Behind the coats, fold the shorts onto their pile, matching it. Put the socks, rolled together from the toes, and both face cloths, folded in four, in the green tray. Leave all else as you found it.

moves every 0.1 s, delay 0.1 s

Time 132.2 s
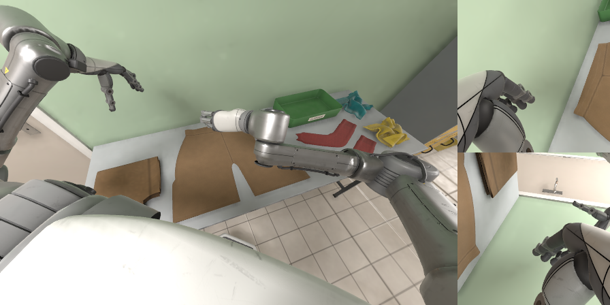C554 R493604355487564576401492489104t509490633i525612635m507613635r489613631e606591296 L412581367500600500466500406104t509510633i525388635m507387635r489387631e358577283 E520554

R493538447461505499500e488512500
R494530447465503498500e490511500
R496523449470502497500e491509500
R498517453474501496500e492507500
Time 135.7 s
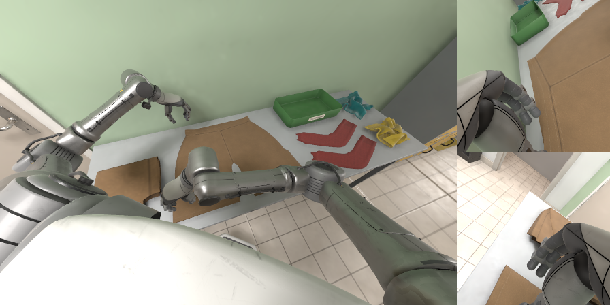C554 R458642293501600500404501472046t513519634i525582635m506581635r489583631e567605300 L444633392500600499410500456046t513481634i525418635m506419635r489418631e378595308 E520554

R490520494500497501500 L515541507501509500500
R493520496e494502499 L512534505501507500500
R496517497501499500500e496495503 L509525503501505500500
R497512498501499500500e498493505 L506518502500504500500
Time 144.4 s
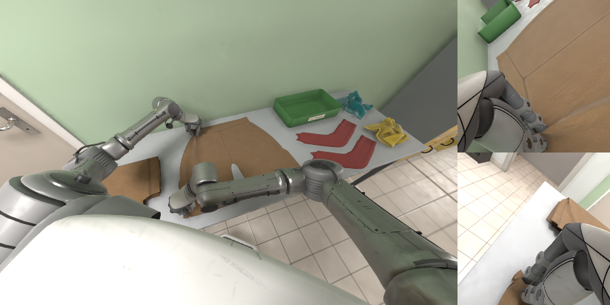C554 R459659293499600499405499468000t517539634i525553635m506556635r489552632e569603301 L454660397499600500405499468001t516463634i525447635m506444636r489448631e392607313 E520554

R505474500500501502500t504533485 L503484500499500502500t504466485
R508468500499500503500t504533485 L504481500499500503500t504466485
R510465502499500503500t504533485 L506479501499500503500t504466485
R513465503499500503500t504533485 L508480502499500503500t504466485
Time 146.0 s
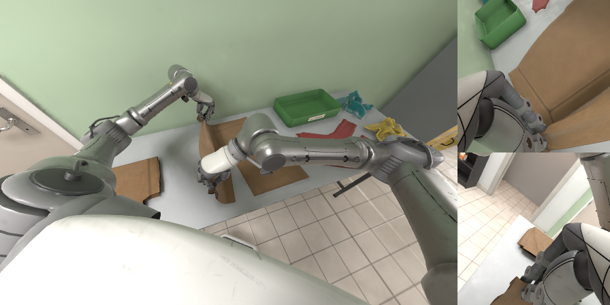C555 R490615304482598495407481469000t517540634i525554636m505554635r489551632e608578300 L472635403482598493407481469001t516462634i525447635m506444636r489449631e404596332 E520554

R534487509499499503500t504532485 L518491504500500503500t504466485
R534489510498500503500t504532485 L519492505500500503500t504466485
R534491510498500503500t504532485 L519493505500500503500t504466485
R535492510499500502500t504532485 L519495505499500503500t504466485
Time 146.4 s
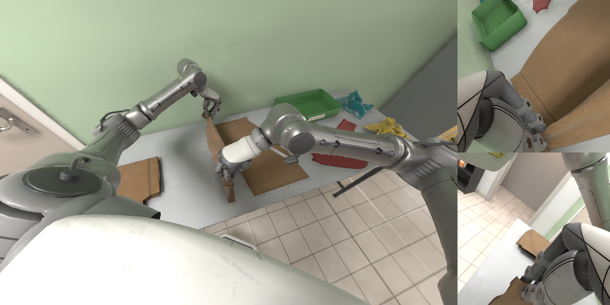C555 R502610308478597493408477469000t517540634i525554636m505554635r489551632e617575295 L478632405479597493407478469001t516462634i525447635m506444636r489449631e409594336 E520554

R533493509499500502500t504532485 L518495504499500503500t504466485
R529495508499500502500t504532485 L516496503t504466485
R523497506t504532485 L512497502500500502500t504466485
R517498504t504532485 L509498502t504466485
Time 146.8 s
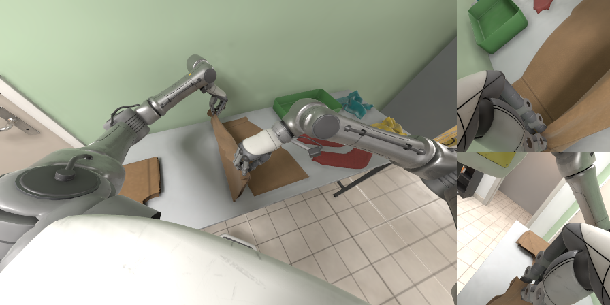C555 R516608312474596492409473470000t517540634i525554636m505554635r489551632e627573286 L485631407475596491409473470001t516462634i525447635m506444636r489449631e417592341 E520554

R511499502500500500500t504532485 L506498501t504466485
Rt504532485 Lt504466485
Rt504532485 L500499499t504466485
Rt504532485 Lt504466485
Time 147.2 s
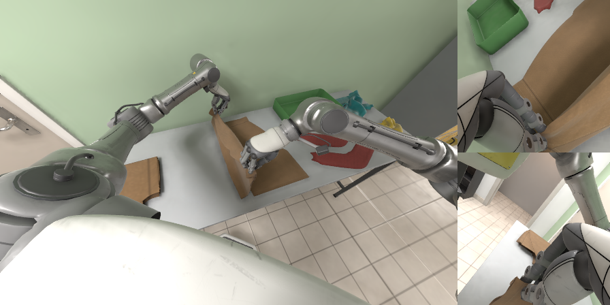C555 R519608313474596492409473470000t517540634i525554636m505554635r489551632e629573284 L486631408475596491409473470001t516462634i525447635m506444636r489449631e419592342 E520554

R500499499t504532485 Lt504466485
Rt504532485 Lt504466485
Rt504532485 Lt504466485
Rt504532485 Lt504466485
Rt504532485 Lt504466485
Rt504532485 Lt504466485
Rt504532485 Lt504466485
Rt504532485 Lt504466485
Rt504532485 Lt504466485
Rt504532485 L500499499500500501500t504466485
R504499500500500501500t504532485 L502499499t504466485
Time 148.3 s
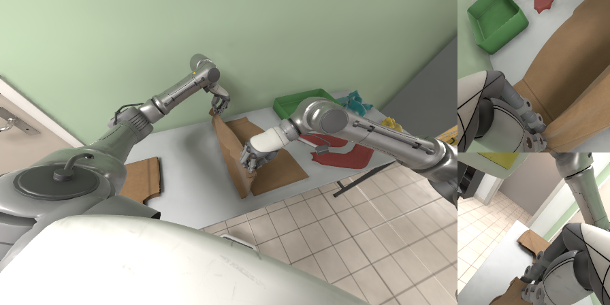C555 R519608313474596492409473470000t517540634i525554636m505554635r489551632e629573284 L486631408475596491409473470001t516462634i525447635m506444636r489449631e419592342 E520554

R509500501t504532485 L505499500t504466485
R515500503499500501500t504532485 L508499501500500501500t504466485
R519500505499500502500t504532485 L511499502500500502500t504466485
R524501507499500502500t504532485 L514499503499500503500t504466485
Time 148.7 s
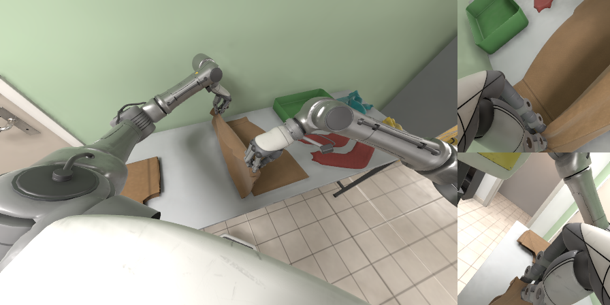C555 R524608315472596491409471470000t517540634i525554636m505554635r489551632e631574281 L489631409473596491409471470001t516462634i525447635m506444636r489449631e423591344 E520554

R529502508499500502500t504532485 L516499503499500503500t504466485
R531503508499500503500t504532485 L518499503500500503500t504466485
R532503509499500503500t504532485 L518500503500500503500t504466485
R531505508499500503500t504532485 L516501504500500503500t504466485
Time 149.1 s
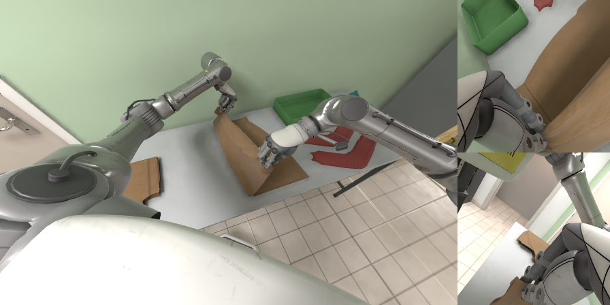C555 R536609319468594489411467470000t517540634i525554636m505554635r489551632e635575275 L496632410468594489411467470001t516462634i525447635m506444636r489449631e430589347 E520554

R530507509499500502500t504532485 L516502504499500503500t504466485
R529510508499500502500t504532485 L515504504t504466485
R528511508499499502500t504532485 L515505504500500502500t504466485
R528514508499500502500t504532485e502504494 L514506504500500503500t504466484
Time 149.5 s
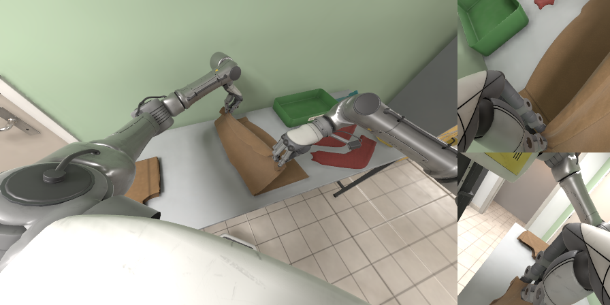C555 R548613323465593488412463471000t517540634i525554636m505554635r489551632e638578270 L502634413465593488412463470001t516462634i525447635m506444636r489449631e439588349 E520554

R527515508500500502500t504532485 L514507503500501503500t504466485
R526517507500500502500t504532485 L513508503500501502500t504466485
R525517507499500502500t504532485 L512509503500500503500t504466485
R523518507499500502500t504532485 L512509503499500503500t504466485
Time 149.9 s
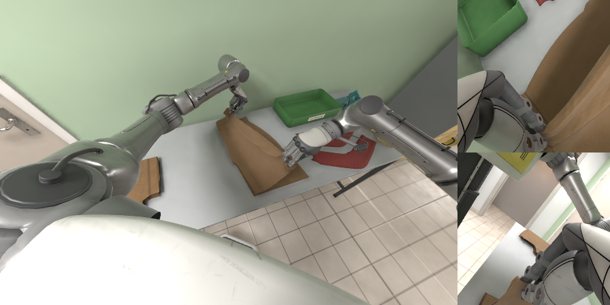C555 R559621326461591487414459471000t517540634i525554636m505554635r489551632e638580267 L507638414461591487413459471001t516462634i525447635m506444636r489449631e447587350 E520554

R522521506499500502500t504532485 L512510503499500503500t504466485
R521523506499500502500t504532485 L511512502t504466485
R520524505499500502500t504532485 L510511502500500502500t504466485
R518525504499500502500t504532485 L508512502500500503500t504466485
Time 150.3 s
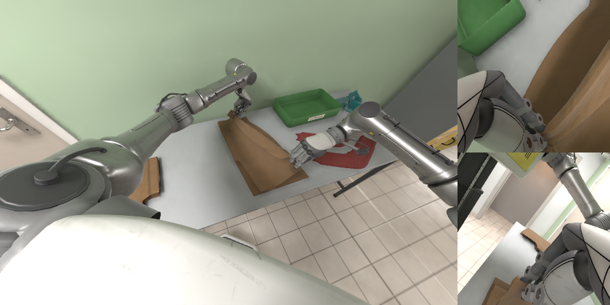C555 R567630329457589485415455472000t517540634i525554636m505554635r489552632e636585266 L512642416458590486415456472001t516462634i525447635m506444636r489449631e456585350 E520554

R517526504499500502500t504532485e492510506 L507513502500500503500t504466485
R515527504499500503500t504532485e491510507 L506514501500500503500t504466485
R512528503t504532485 L505515501499500503500t504466485
R509529502500500502500t504532485 L504515500499501503500t504466485
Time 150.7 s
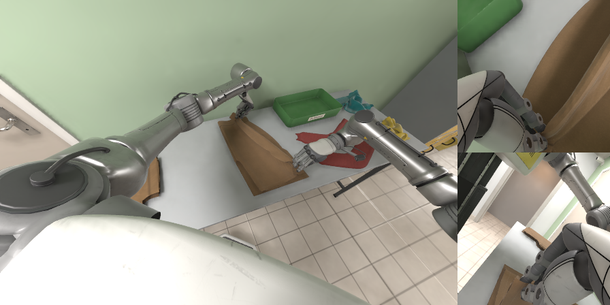C555 R574641331453587484417451472000t517540634i525554636m505555635r489552632e633590268 L515648417454587484417451472000t516462634i525447635m506444636r489449631e466584349 E520554

R507530501499500503500t504532485 L503515499499500503500t504466485
R505527501t504532485 L502514499500500503500t504466485
R502523500499500501500t504532485 L501511498t504466485
R501517499500500501500t504532485 L502506497501502501500t504466485e529482497
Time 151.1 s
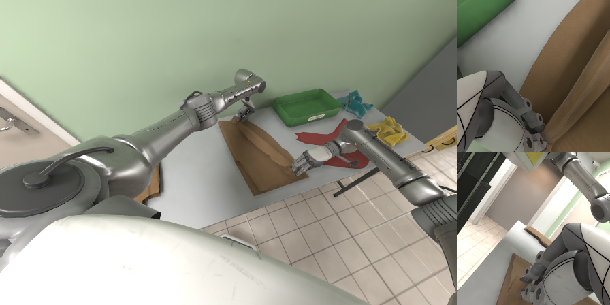C555 R576653332450585483420447473000t517540634i525554636m505555635r489552632e628596270 L516655418451585483419448473000t516462634i525447635m506444636r489449631e478581347 E520554

R500512499t504532485 L498505495500501501500t504466485e519478502
R499505499t504532485 L494500497t504466485e509483504
Rt504532485 L493500496500499501500t504466485e502494502
R499499499t504532485 L495498496t504466485
